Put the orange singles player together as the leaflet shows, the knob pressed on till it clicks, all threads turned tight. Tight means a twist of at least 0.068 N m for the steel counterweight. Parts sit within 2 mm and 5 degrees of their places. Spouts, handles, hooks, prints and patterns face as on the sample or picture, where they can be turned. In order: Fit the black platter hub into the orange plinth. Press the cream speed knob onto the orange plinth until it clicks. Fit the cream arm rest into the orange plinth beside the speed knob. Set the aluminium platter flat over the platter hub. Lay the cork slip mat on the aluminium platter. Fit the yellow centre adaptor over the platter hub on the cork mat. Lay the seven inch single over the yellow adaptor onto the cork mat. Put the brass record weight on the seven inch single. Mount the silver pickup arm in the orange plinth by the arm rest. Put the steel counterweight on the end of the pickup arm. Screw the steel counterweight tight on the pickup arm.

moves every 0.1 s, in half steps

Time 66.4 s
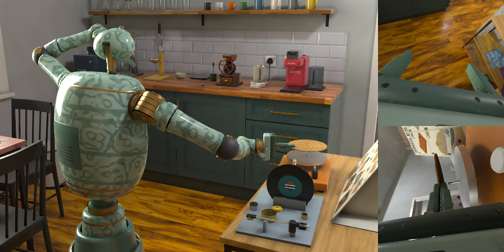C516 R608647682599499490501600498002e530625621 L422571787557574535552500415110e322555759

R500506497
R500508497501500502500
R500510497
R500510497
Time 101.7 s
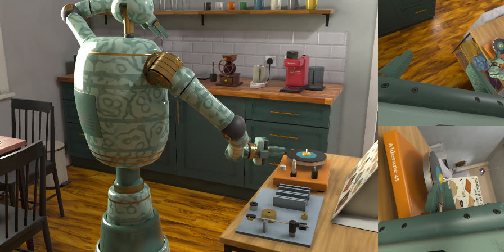C516 R597653687598508517509400497008e536605620 L465536787561574528542500409110e361507761

R464486476517510501500e492506475
R463482469522514505500
R463480463528518505500
R463484460531518505500
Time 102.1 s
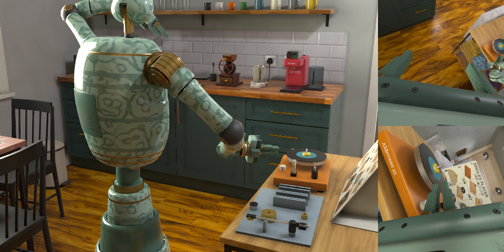C516 R588649680599510507511403477008e534608613 L465536787561574528542500409110e361507761

R462486456532520507500
R464488455531520505500
R465490453532520504500
R466492448532520504500
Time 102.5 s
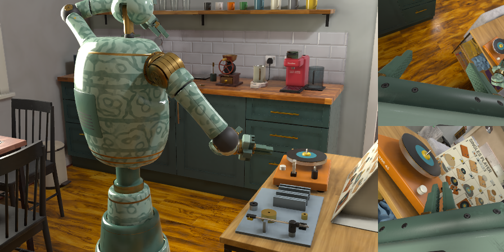C516 R581646670599515495511413452008e528612605 L465536787561574528542500409110e361507761

R468496443531518505500
R468500441532518507500
R468504435532520507500
R472506427531520505500
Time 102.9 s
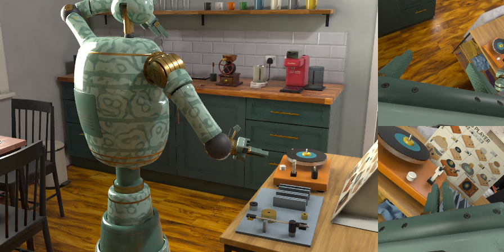C516 R574647656596523486507427432008e521614595 L465536787561574528542500409110e361507761

R472508421531520505500
R474512414531520505500
R476516407532520507540e477476433
R478516403532520507540
